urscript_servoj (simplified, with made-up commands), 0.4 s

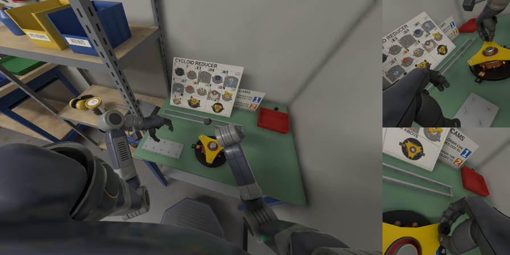R joints -14 19 -23 101 -25 -99 56, 466 -68 74, 0 1 -100, 89 -45 0, 16, tips 14 31 124, 24 62 125, 6 62 125, -9 40 58, -21 40 52. L joints 44 9 -9 118 49 -104 -38, 389 238 127, 4 -25 -97, -86 48 -16, 64, tips 15 -7 124, 24 -86 126, 6 -86 125, -10 -40 66, -22 -39 60. Torso joints 631. Base. Head 16 54. Camera 102 21 643, 57 16 -81, 28 -96 0
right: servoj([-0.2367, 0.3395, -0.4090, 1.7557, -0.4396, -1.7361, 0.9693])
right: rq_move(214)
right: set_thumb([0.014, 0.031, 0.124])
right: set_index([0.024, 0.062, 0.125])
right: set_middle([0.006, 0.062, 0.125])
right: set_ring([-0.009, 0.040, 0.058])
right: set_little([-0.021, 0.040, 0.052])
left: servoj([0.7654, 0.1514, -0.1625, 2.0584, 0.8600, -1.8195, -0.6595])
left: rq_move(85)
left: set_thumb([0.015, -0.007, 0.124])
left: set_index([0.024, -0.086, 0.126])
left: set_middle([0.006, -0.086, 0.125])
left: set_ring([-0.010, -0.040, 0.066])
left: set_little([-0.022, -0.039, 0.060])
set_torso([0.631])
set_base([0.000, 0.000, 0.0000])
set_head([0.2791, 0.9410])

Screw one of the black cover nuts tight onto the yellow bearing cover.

right: servoj([-0.3704, 0.4832, -0.3528, 1.5612, -0.5311, -1.9936, 1.3944])
right: rq_move(255)
right: set_thumb([0.019, 0.064, 0.108])
right: set_index([0.021, 0.046, 0.119])
right: set_middle([0.006, 0.045, 0.117])
right: set_ring([-0.010, 0.041, 0.057])
right: set_little([-0.021, 0.041, 0.051])
left: servoj([0.7660, 0.1497, -0.1620, 2.0615, 0.8609, -1.8207, -0.6594])
left: set_ring([-0.010, -0.040, 0.065])
left: set_little([-0.021, -0.039, 0.060])
set_base([0.000, 0.000, -0.0001])
